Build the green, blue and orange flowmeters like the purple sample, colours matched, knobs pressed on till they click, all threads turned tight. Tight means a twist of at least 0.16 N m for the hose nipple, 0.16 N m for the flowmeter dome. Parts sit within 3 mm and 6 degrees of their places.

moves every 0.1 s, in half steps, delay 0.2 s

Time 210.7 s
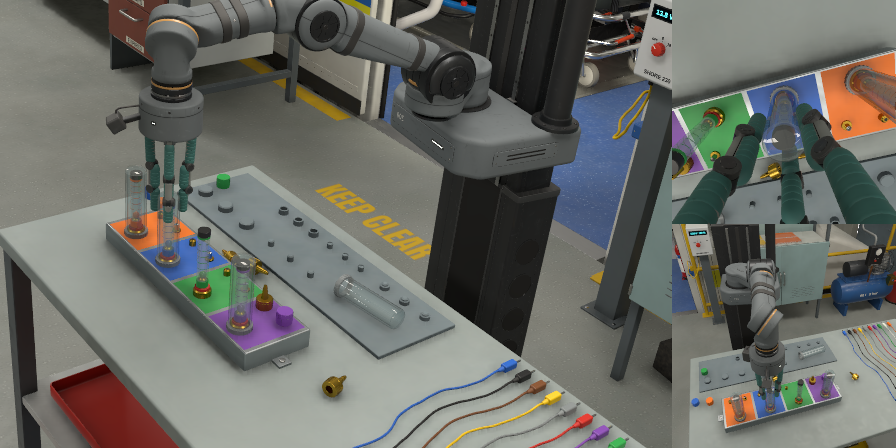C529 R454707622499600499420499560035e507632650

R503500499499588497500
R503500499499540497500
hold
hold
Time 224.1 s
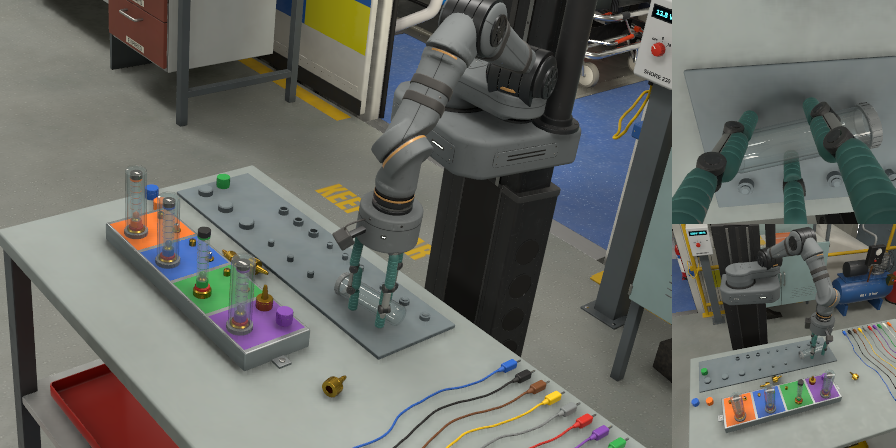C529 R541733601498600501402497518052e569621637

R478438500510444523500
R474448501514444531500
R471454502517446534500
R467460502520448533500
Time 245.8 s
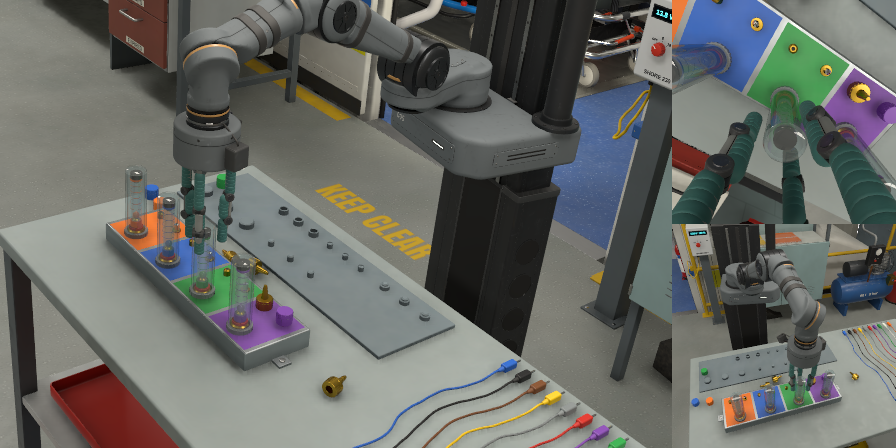C529 R471707600500600501584500555044e511625642

R501498498500484500500
hold
hold
R499500502
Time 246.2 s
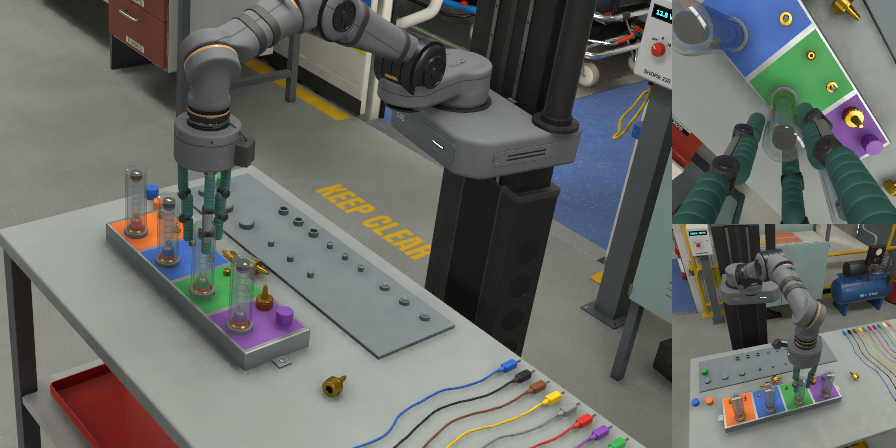C529 R471707600499600501573500569036e511625643

hold
R499500502500508500494e504502495
R499500502500548500500e507502494
R499500502500590500500
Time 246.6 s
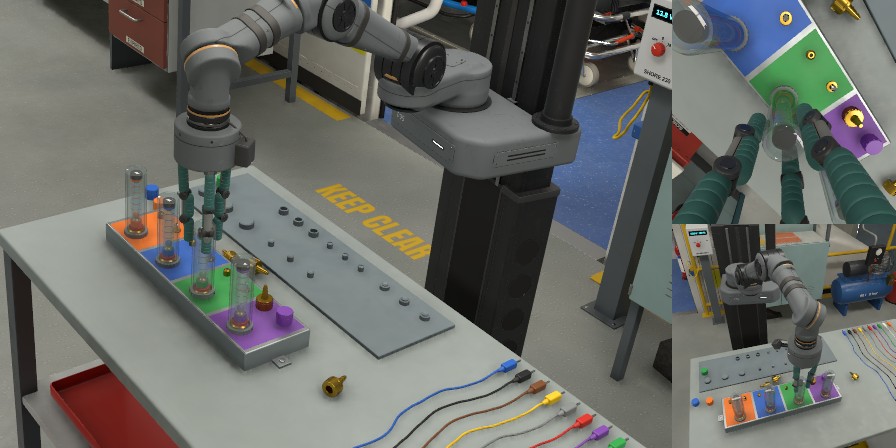C529 R471707600500600500574500567036e511625642

R499500502500606500500
R499500502500610500500
R499500502502610501500
R499500502502610501500
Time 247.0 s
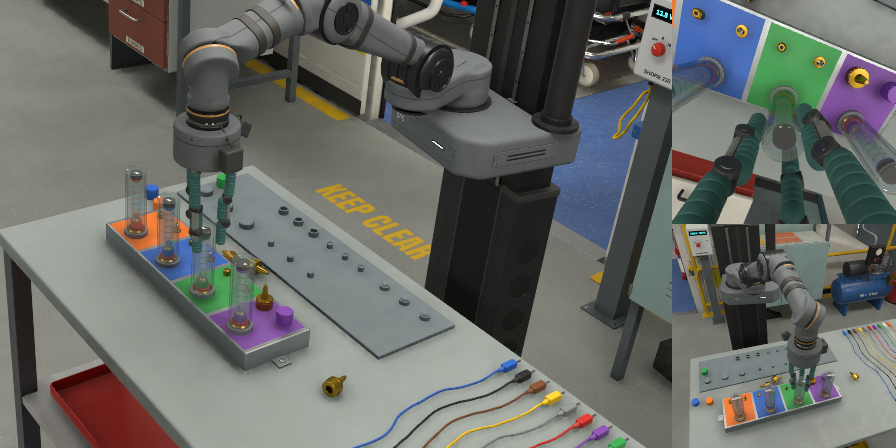C529 R471707600500600500600500498035e512626641

R499500502502610501500
R499500502502610501500e512514492
R499500502502610501500
R499500502502610501500
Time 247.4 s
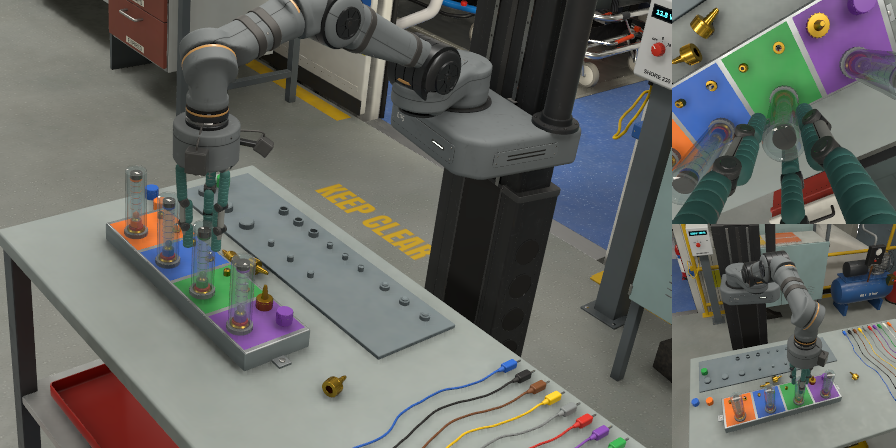C529 R471707600500600500565500424035e514627640

R499500502502608501500
R500500500502610501500
R500500500504610501500
R500500500504610501500
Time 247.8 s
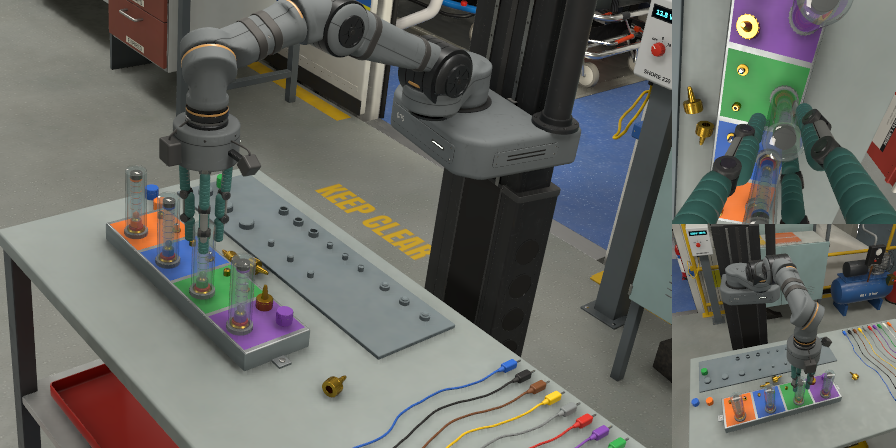C529 R471707600500600499486499401035e515630639

R500500500502610501500e507522492
R500500500502610501500
R500500500502610501500
R500500500502610501500
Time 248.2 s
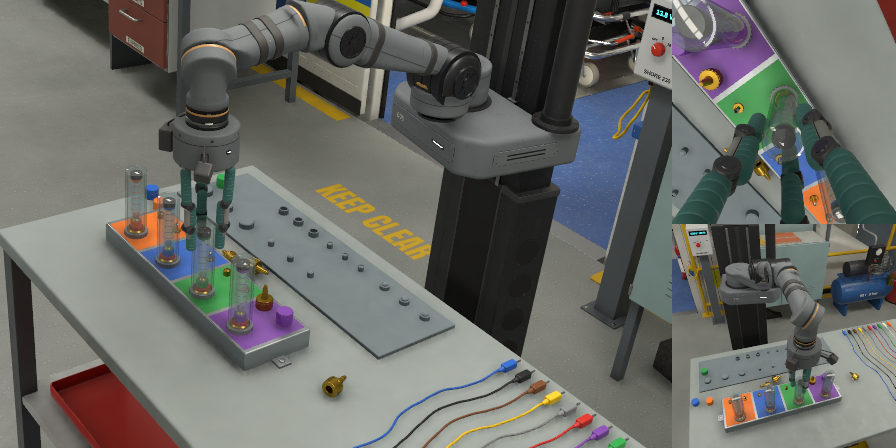C529 R471708600500600500417500445035e516634638

R500500500502608501500
R500500500502610501500
R498500499502610501500e498530493
R498500499502612501500
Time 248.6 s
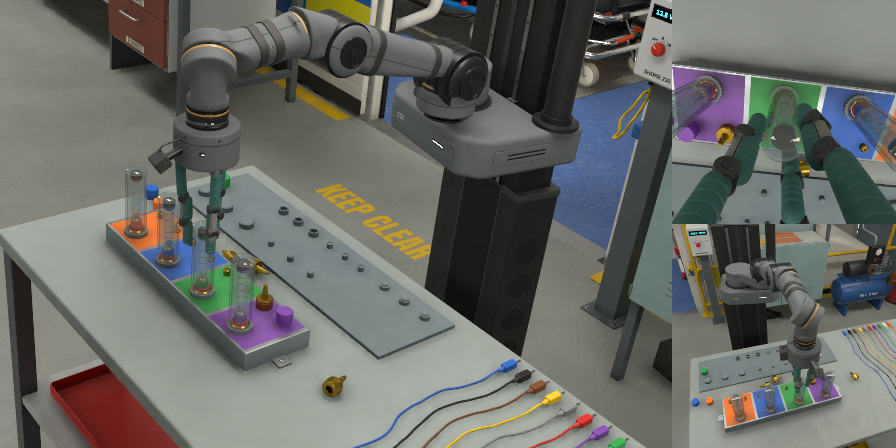C529 R471708600500600499403500525035e517638637

R498500499502610501500
R498500499502602501500
R497500501502564501500
hold
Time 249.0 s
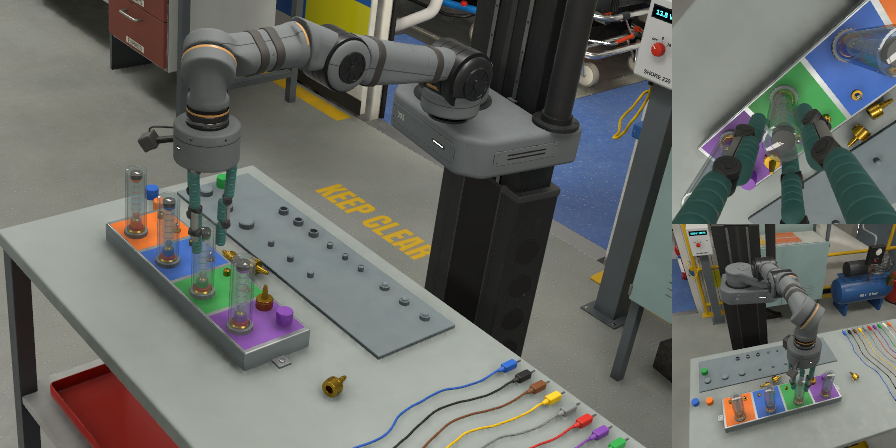C529 R471708600500600500453500588035e517644636

R497500501502502501500
hold
R499500502502500501510
R499500502502500501508
hold
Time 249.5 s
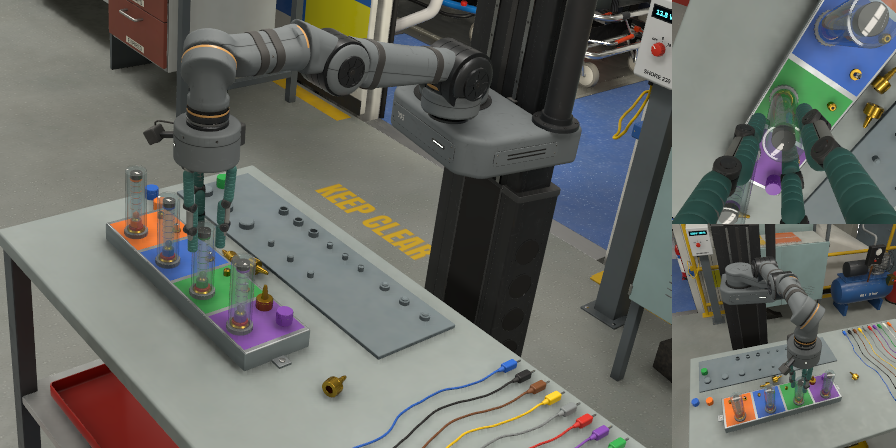C529 R471708600500600500461500592035e517644636

R501500498
R501500498500492500500
R500500500500452500500
R500500500500412500500
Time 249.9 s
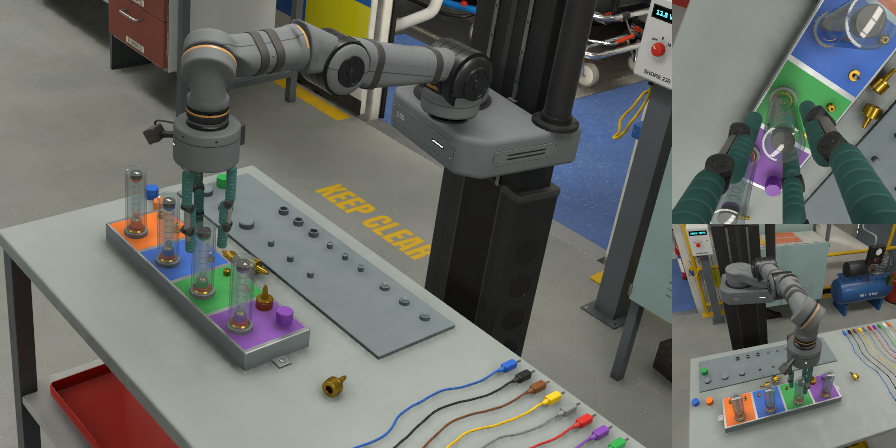C529 R471708600500600500461499592044e517644636

R500500500499394497500
R500500500499392497500
R500500500500394500500e505482504
R501500498499392502500
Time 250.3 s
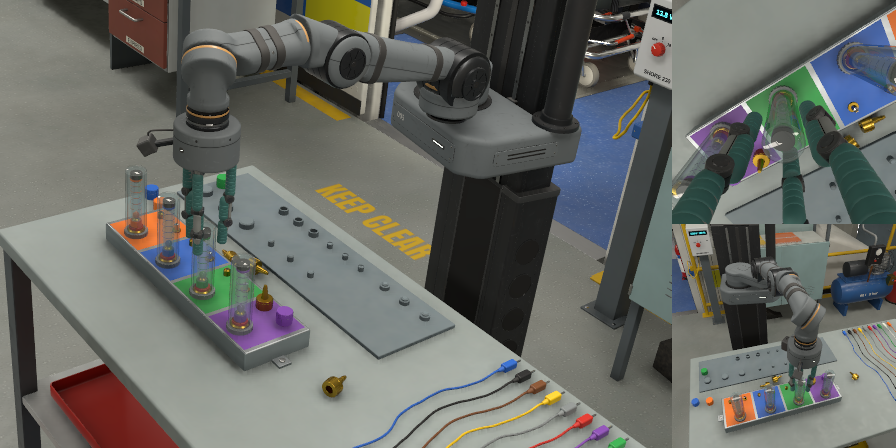C529 R471708600500600500413500549044e516639637

R503498499498390499500
R500500500499392497500
R497500501500392500500
R500500500500392500500
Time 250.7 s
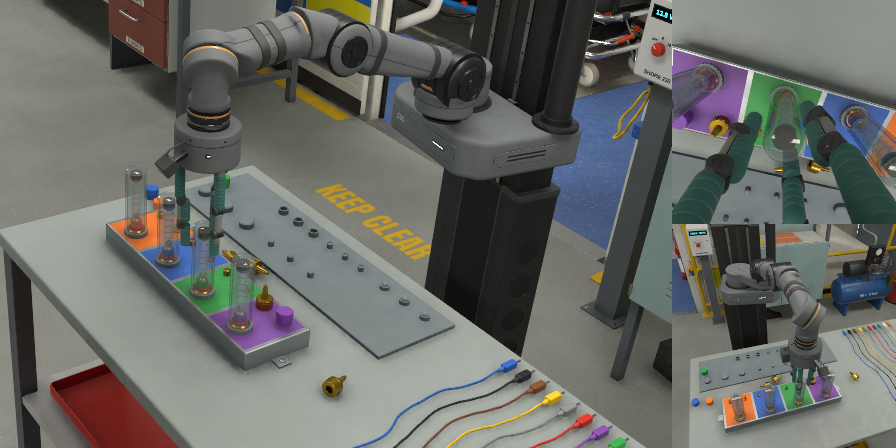C529 R471708600500600500405500469044e516635637

R502498501498392499500e497488503
R500500500498392499500
R498500499500394500500
R498500499501394498500
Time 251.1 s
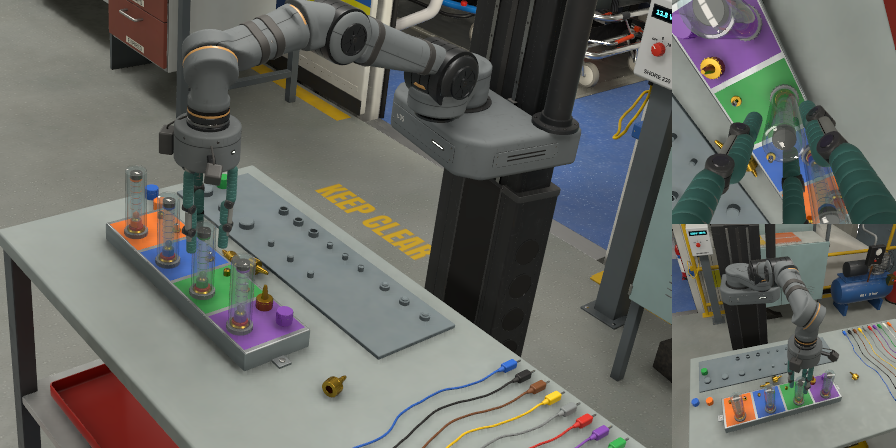C529 R471708600500600500459500409044e516631638

R499500502501392498500
R499500502498392499500
R502500501498392499500
R501498498500392500500
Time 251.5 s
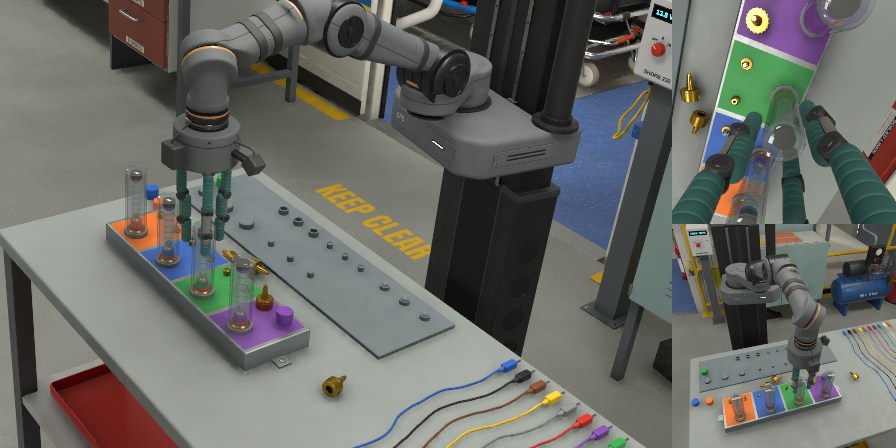C529 R471708600500600501540501408043e514628640

R500500500501392498500
R500500500501394498500
R499500502499392497500
R500500500498392499500
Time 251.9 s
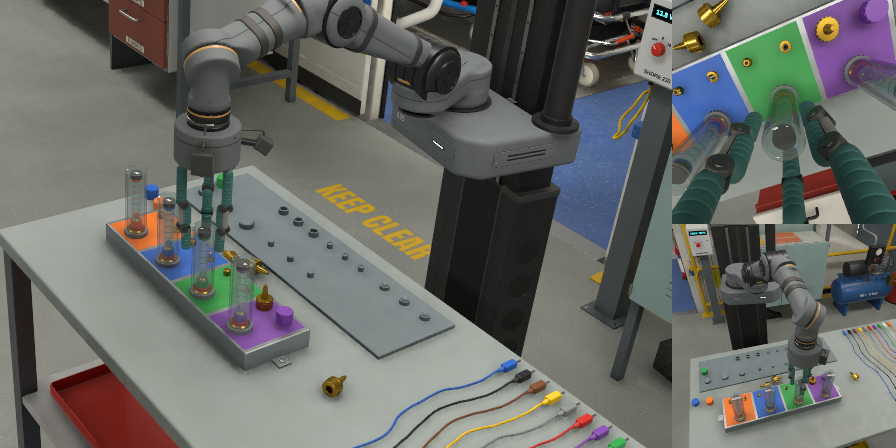C529 R471708600500600500595501467043e513626641

R500500500500392500500
R500500500500398500500
R500500500501428498500
R500500500501462498488
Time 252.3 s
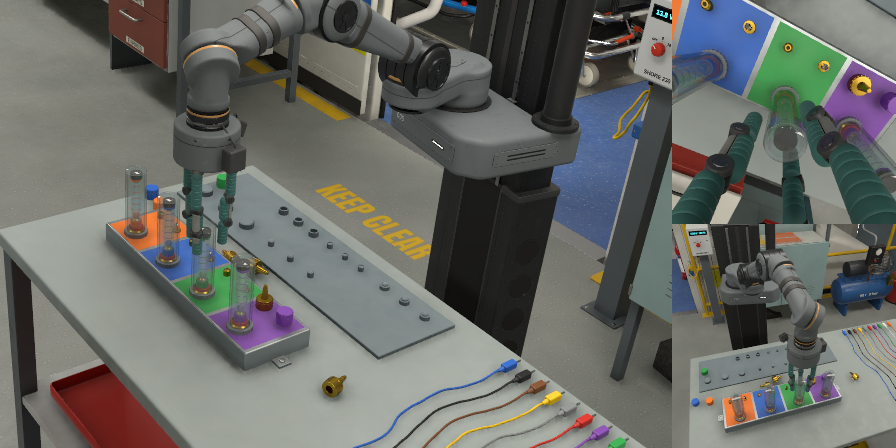C529 R471708600499600500588500547043e511625643

R501500498500486500500
hold
hold
hold
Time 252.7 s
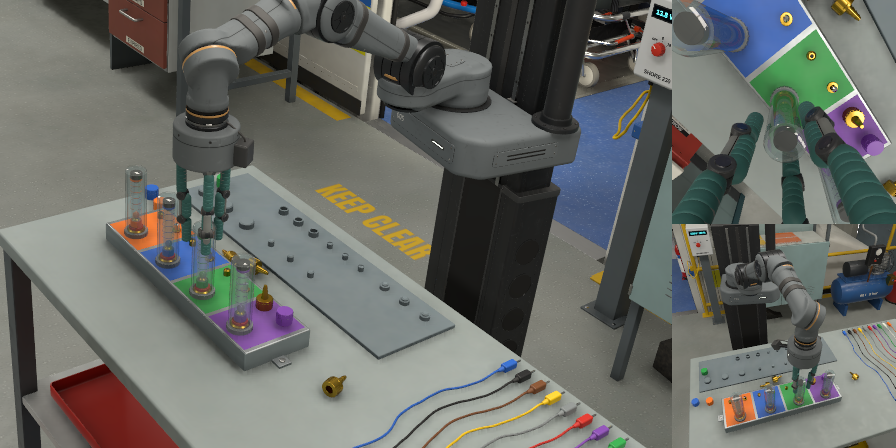C529 R471708600500600500573500569037e511625643

R499500502
R499500502500508500494e506500496
R499500502500546500500
R499500502500588500500
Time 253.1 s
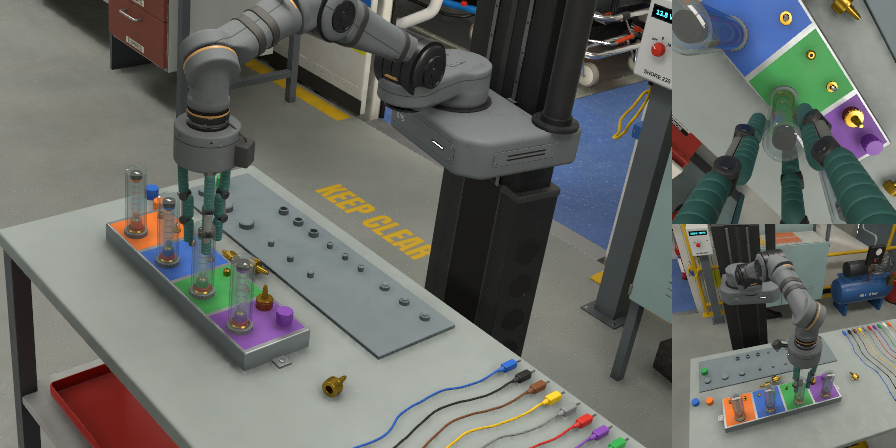C529 R471708600500600500573500568036e511625642

R499500502500606500500
R499500502502610501500
R499500502502610501500
R499500502502610501500
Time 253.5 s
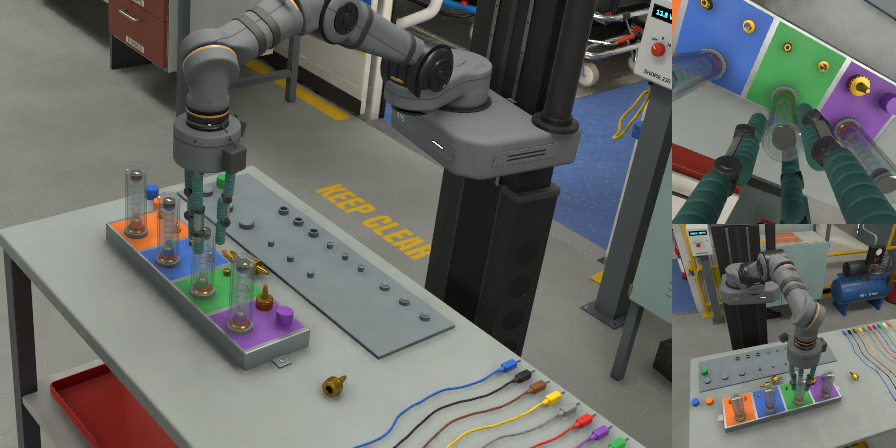C529 R471708600500600500600500509035e512626641

R499500502502610501500
R499500502502610501500
R499500502502610501500e511518489
R499500502502610501500
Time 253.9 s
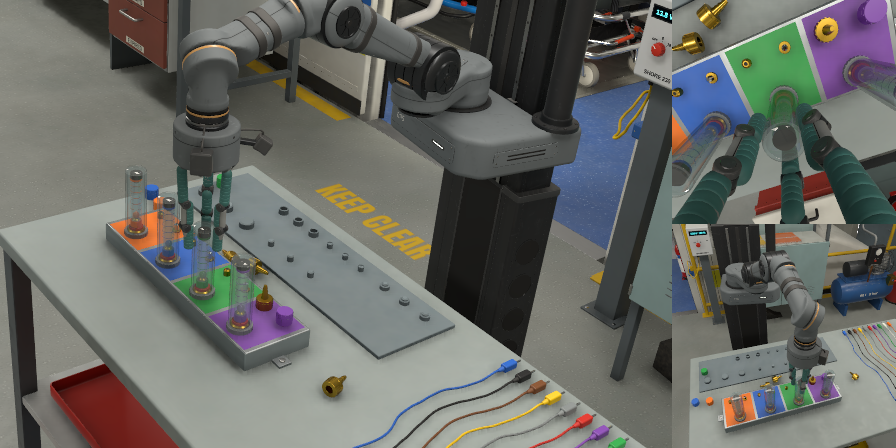C529 R471708600500600500573500432035e513627640

R500500500502612501500
R500500500502610501500
R500500500502610501500
R500500500502610501500
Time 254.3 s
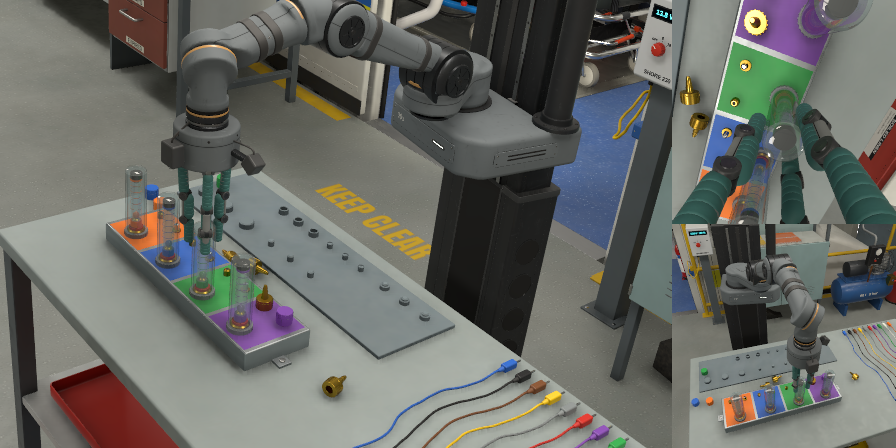C529 R471708600500600499497499400035e515630639

R500500500502610501500
R500500500502610501500
R500500500502610501500e500526489
R500500500503610499500
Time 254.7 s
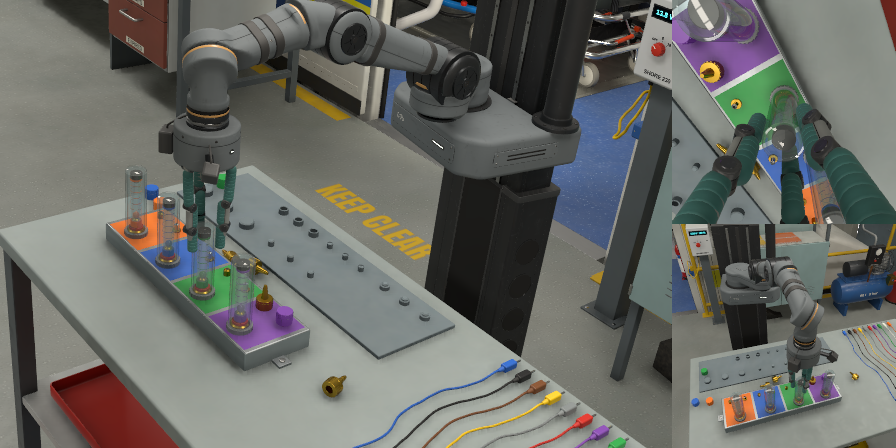C529 R471708600500600499423499436035e517633638

R500500500502610501500
R500500500502610501500
R498500499502610501500
R500500500502614501500e497528492
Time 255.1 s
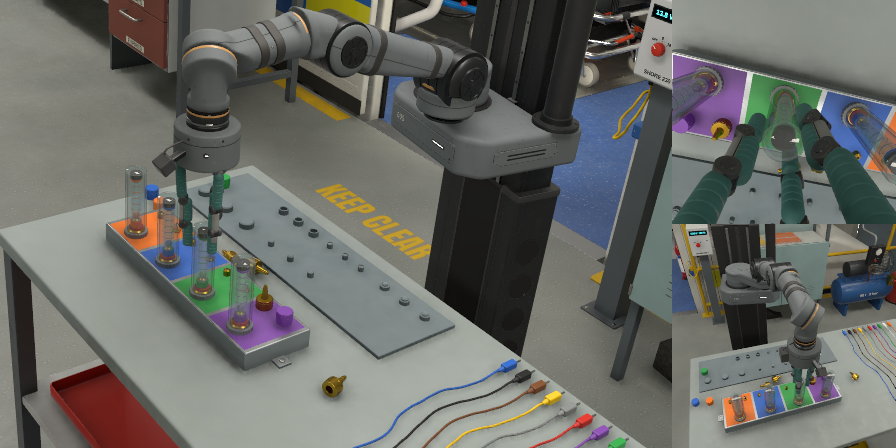C529 R471708600500600499401500514035e517638637

R499500502500616500500
R500500500500606500500
R499500502500566500500
R500502500500524500500
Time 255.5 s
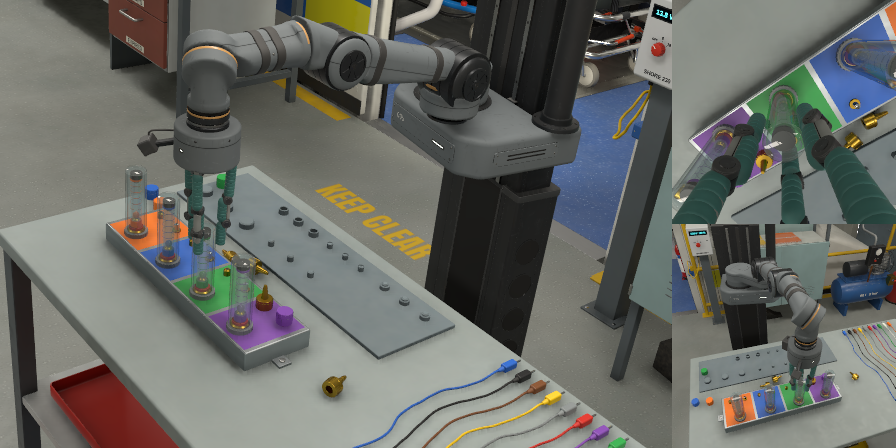C529 R471708600500600500444500583036e517644636

hold
hold
hold
hold
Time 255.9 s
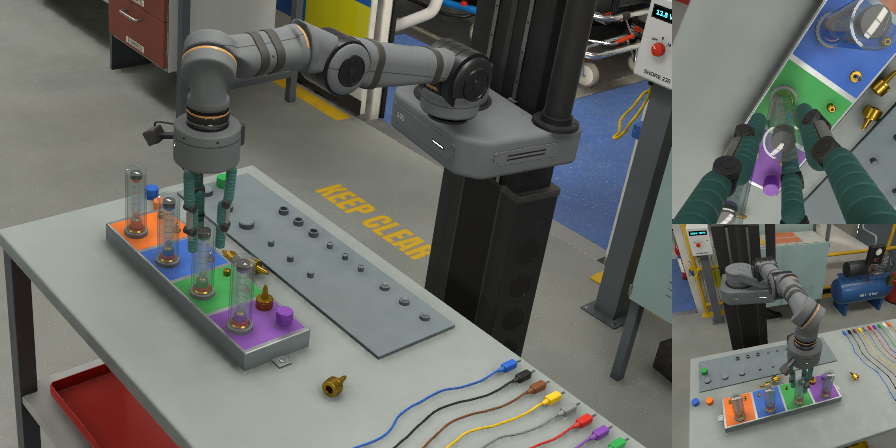C529 R471708600500600500459500591035e517644636

R500500500500504500510
hold
R498500499500502500500
hold
R500490500
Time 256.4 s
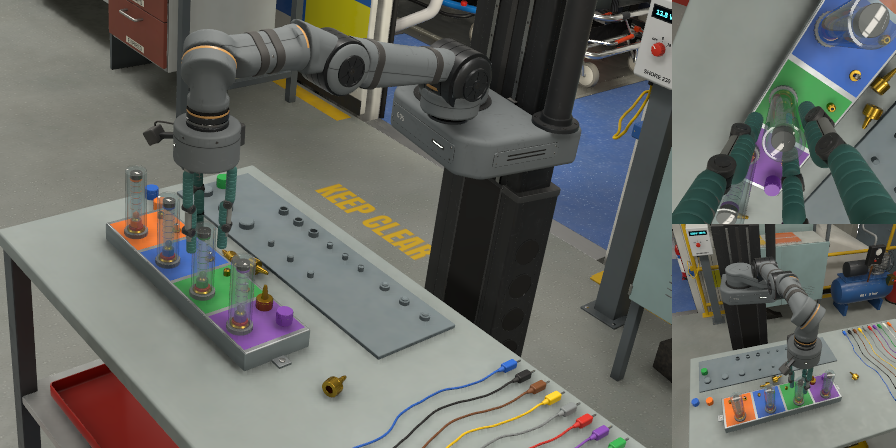C529 R471708600500600500461500592046e517644636

R502470501
R502452501500498500500
R500440500500494500500
R508438497500480500506
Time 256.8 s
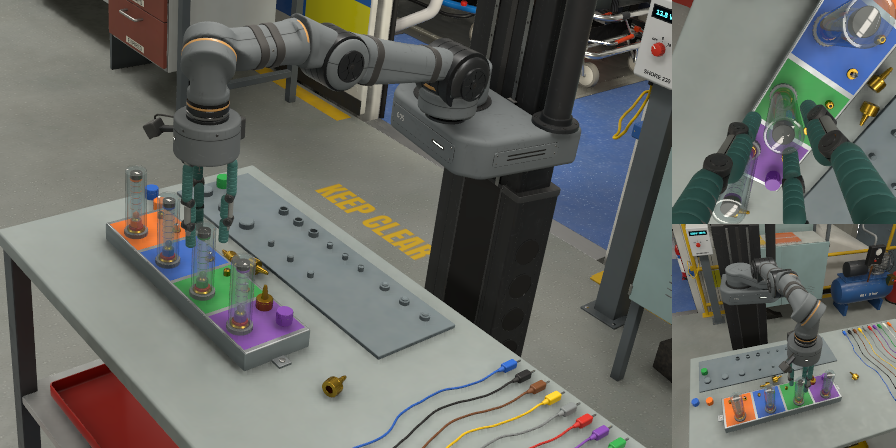C529 R471702600500600500460500592046e516640636

R518440492498458499500
R532452482496442499500
R540474474494436500500
R545496466493436502500
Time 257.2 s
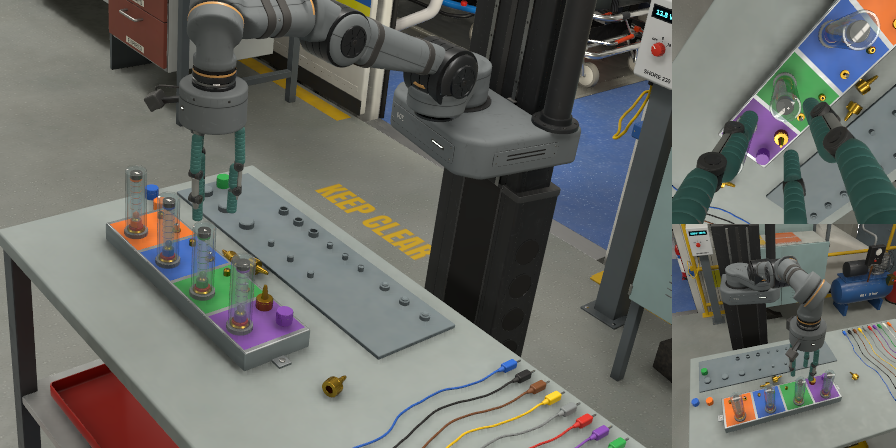C529 R475689598500600499436501577052e517630637

R552508460492436503500
R555516457492436503500e552494486
R552518458494436504500e548498486
R550520459493436506500e547496488
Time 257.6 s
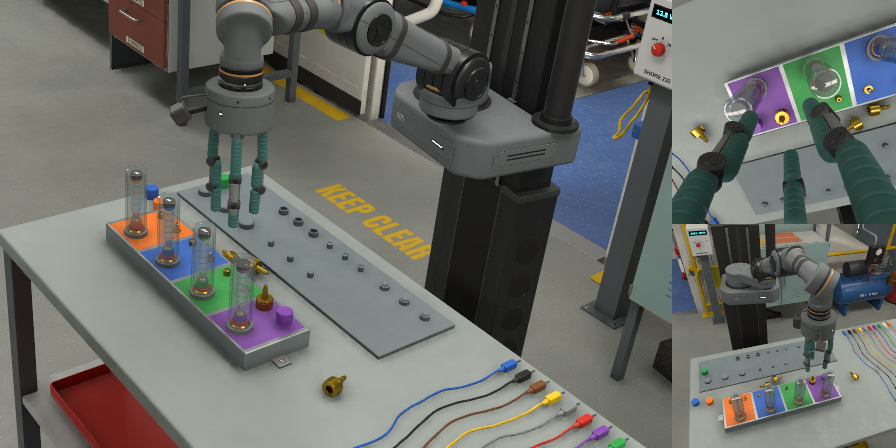C529 R486690590500600493407503536052e528627635

R552520460492436505500e548496492
R553518460493436508500
R552518458493436508500
R553518456493436508500
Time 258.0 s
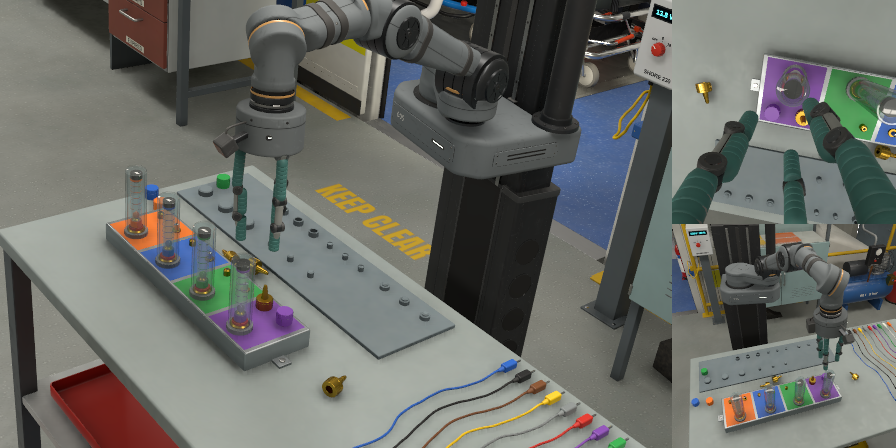C529 R498695581500599488401498487052e538626633

R550518457492438510500
R552520460491436512500
R551520462493436512500
R549524461496438511500
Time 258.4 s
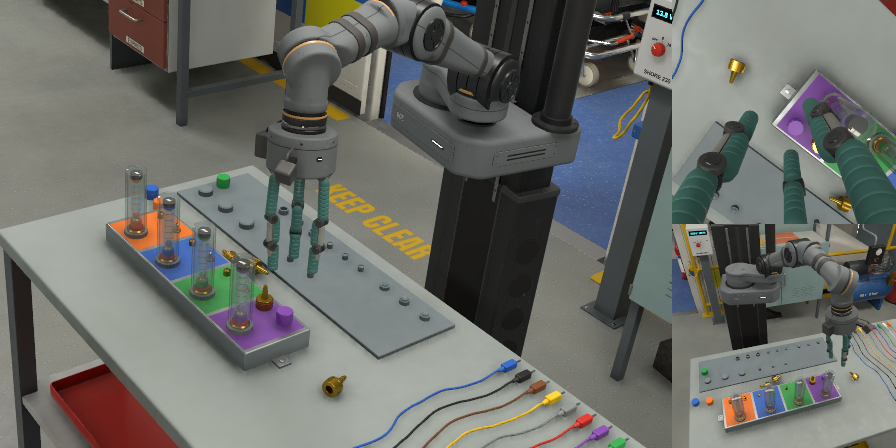C529 R509699572500598482419489442052e547625630

R546530464498438512500
R542538467498436512500
R537542471499436513500e520522482
R533550474499436513500e521528484
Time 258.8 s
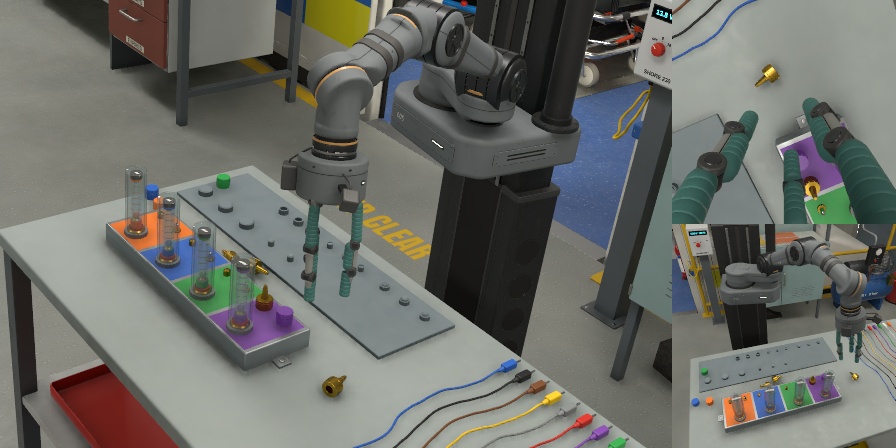C529 R520706564500598480457482411052e553627627

R527558478499436513500
R521566484499438513500
R512574490499438513500
R507570494498446510500
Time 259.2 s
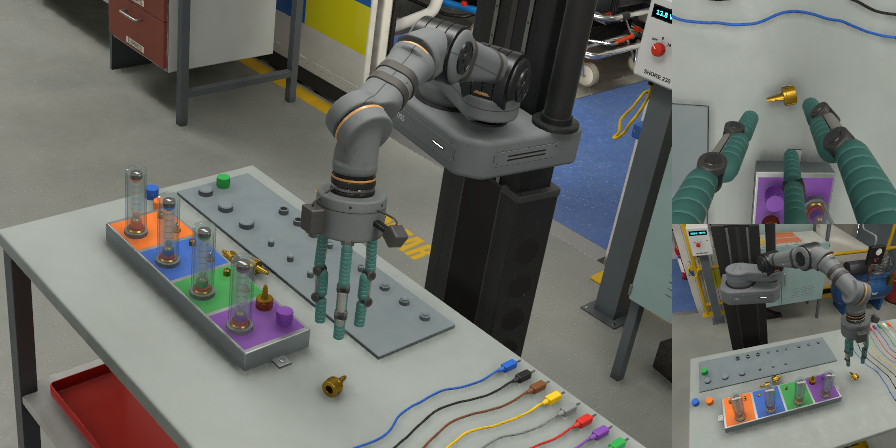C529 R526719559500598480507480402052e556633623

R503558499499460508500
R500536500500476506500
hold
R500502500
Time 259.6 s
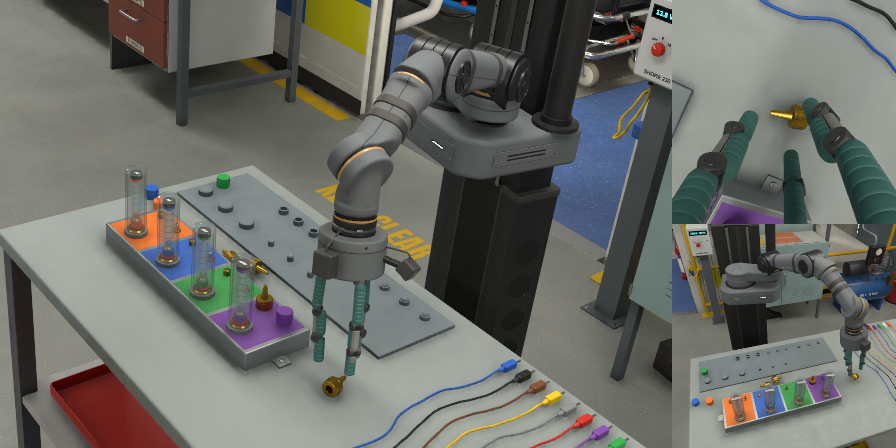C529 R527731558500598480538482409052e555639621

hold
hold
R500512496
R499524491
R499530491
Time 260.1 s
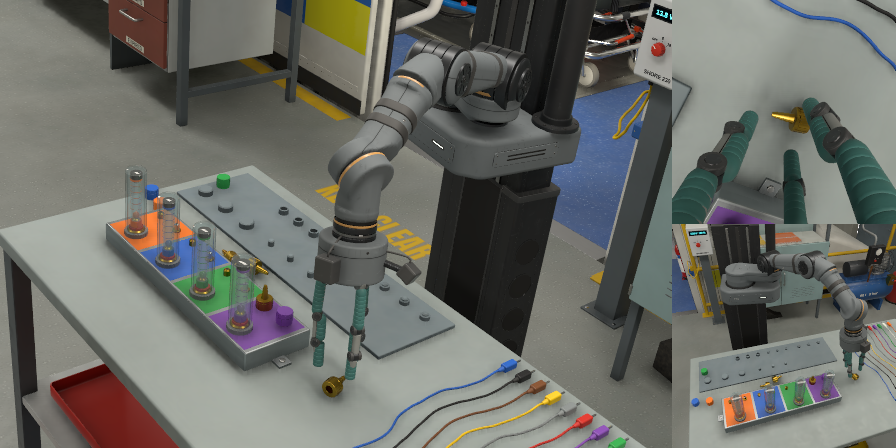C529 R527732558499598480539482410052e555640620

R498528493
R501518496
R501508498
hold
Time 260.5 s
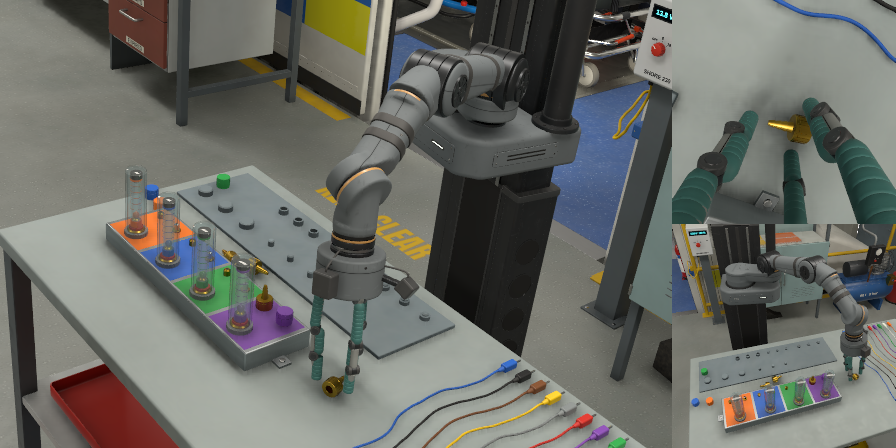C529 R527738557500598480539482410052e554644619

hold
R500502500500500500474
hold
hold
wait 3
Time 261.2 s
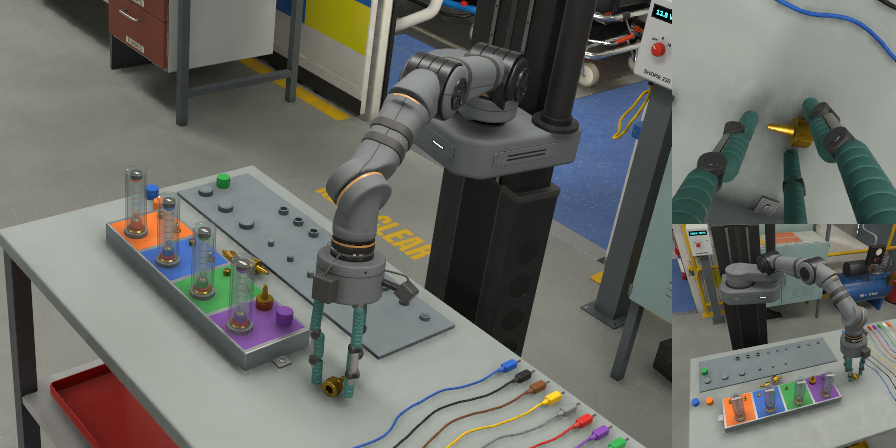C529 R527738556500598480539482410051e554644619

hold
hold
hold
hold
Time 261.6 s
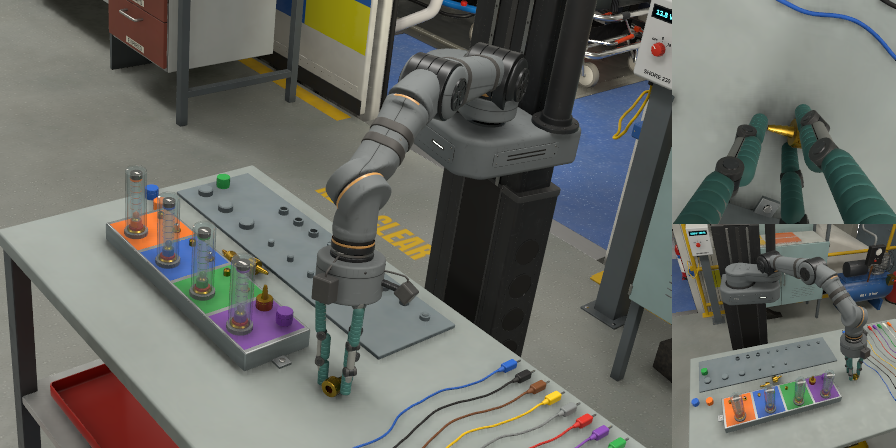C529 R527739556500598480539482410032e554644619

hold
R500500500500500500490
hold
hold
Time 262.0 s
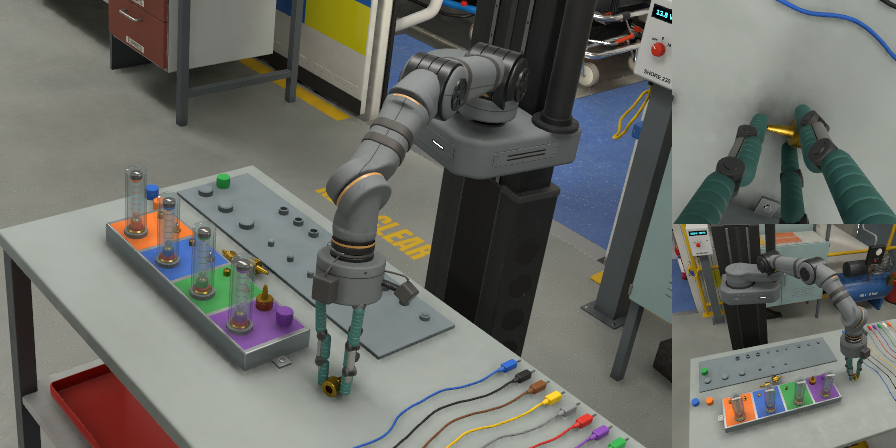C529 R527739556499598480539482410032e554644619

hold
hold
hold
Re493484497
Re487474495
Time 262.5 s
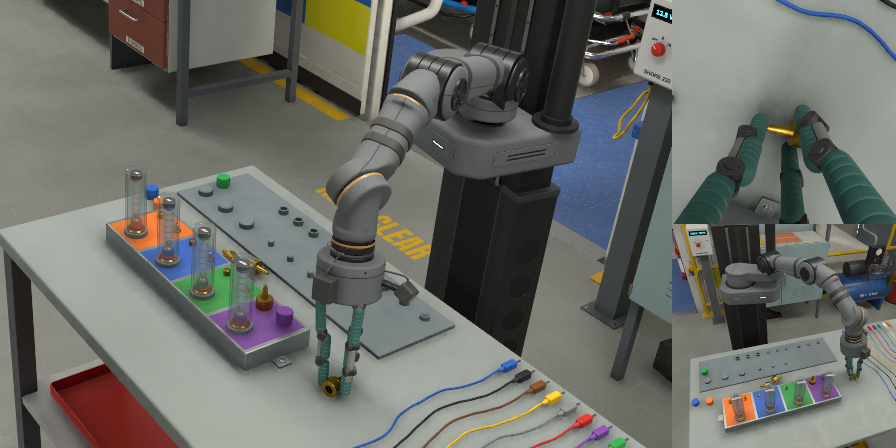C529 R527739556499598480539482410032e554644619

Re488476498
Re484478496
Re481478495
hold
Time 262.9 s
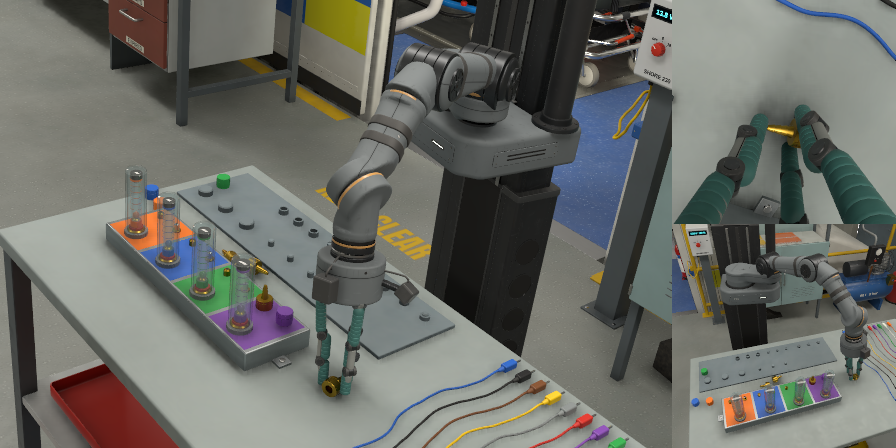C529 R527739556499598480539482410032e552639617

Re485486499
R500486500498502499500
R498466499499508497500
R495442507500524494500
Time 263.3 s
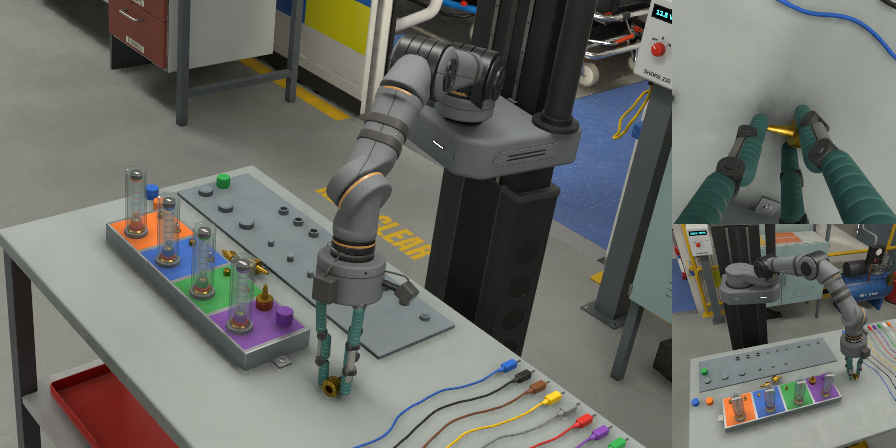C529 R527738556499598479538481409032e549635617

R490422515501544492500
R480424529500558489500
R472440541501562487500
R466458549501562485500
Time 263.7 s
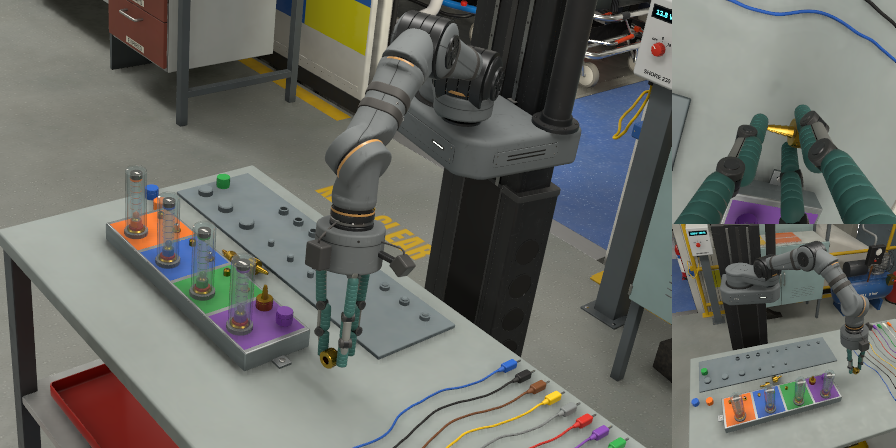C529 R524723560499598479508479403032e550626622

R464474555501562487500
R460486555493562489500
R460490555484562492500
R461492552474558495500
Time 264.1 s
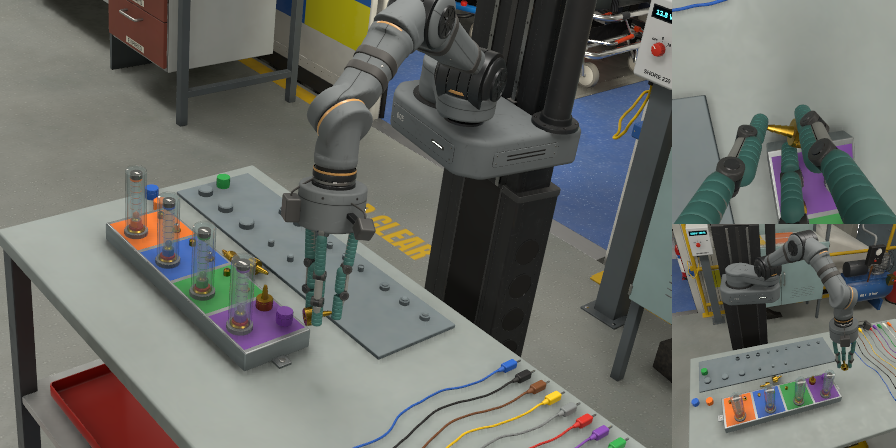C529 R516716571499597477460479411032e547618631

R465494549468554494500
R465494549466550494500
R463494546467548492500
R465496542469544492500
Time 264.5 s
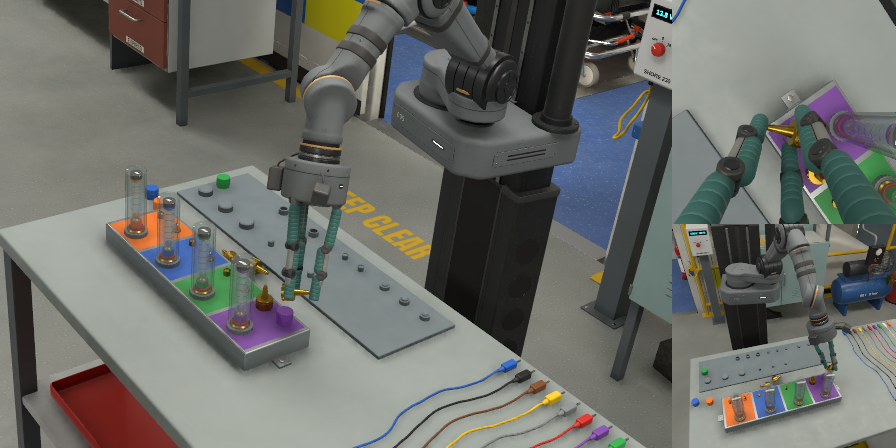C529 R508715582491590457427464442032e548611644

R473496532473534492500
R477496526478526492500
R477496526479524492500
R474494529474528490500
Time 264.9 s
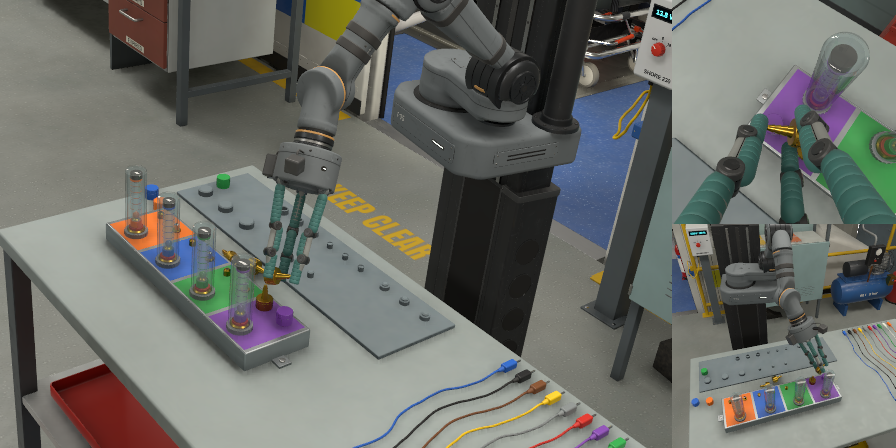C529 R502714590483580442412461472032e550613654

R470492540463534484500
R463492548457538479500e475526555
R459492551453538476500e457530552
R457492550452536473500e453532551
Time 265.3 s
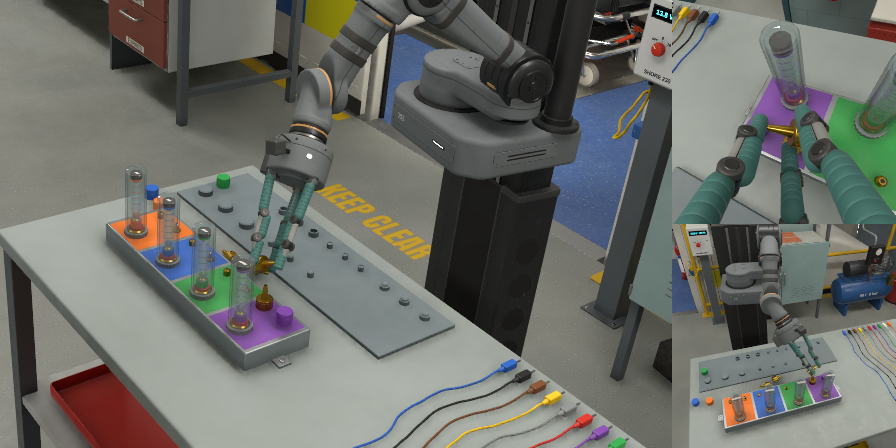C529 R495713598476565428405469504032e547619664

R460492549450532473500e441538548
R463494548449528470500
R466500545448526468500
R470514540449522466500
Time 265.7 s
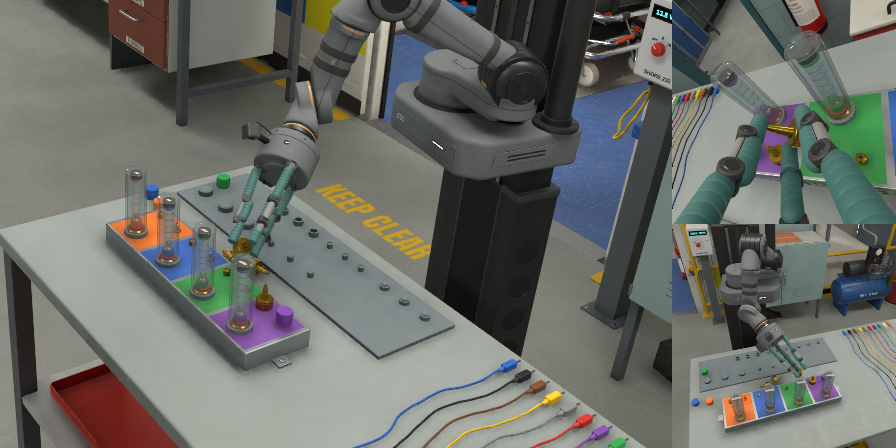C529 R486711609468542415406498535032e535627675

R477530532450518464500
R483540523458514465500
R489542513472510468500
R496534505485506477500
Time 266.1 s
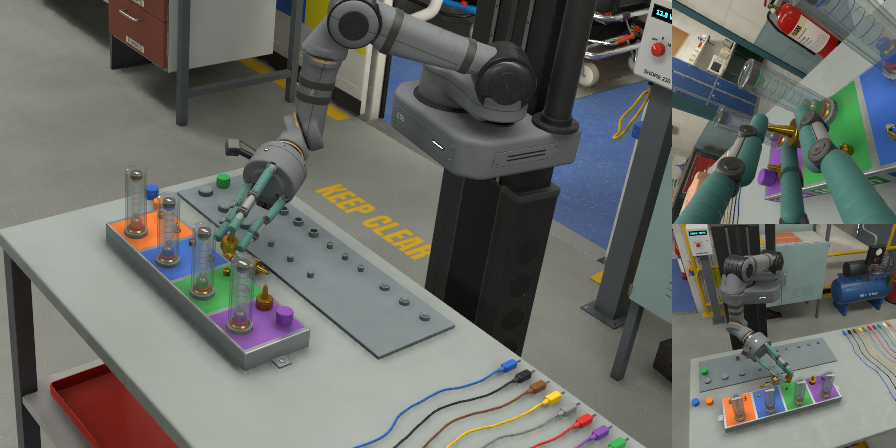C529 R480717617463520409417537541032e523646684

R502516501495504490500
hold
hold
R500500500
